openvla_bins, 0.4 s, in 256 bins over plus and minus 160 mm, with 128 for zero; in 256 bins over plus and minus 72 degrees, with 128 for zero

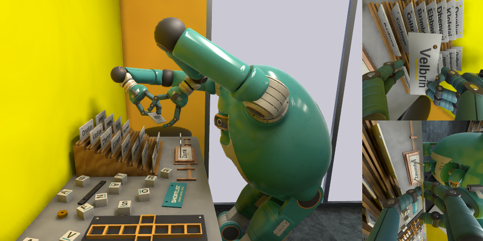R -107 -33 1086, 70 71 -8, 70 -70 -17, 0, tips 0 -8 145, 12 8 147, -12 8 146. L -91 -16 1040, -69 69 20, -69 -72 9, 76, tips 0 47 145, 12 -46 147, -12 -46 147. Base. Camera 414, -1 -97 -24

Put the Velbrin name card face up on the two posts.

128 128 128 128 128 128 0 128 128 128 128 128 128 128 128 128 128 128 129 127 127 131 140 128 124 128 128 131 128 128 131 128 128 128 128
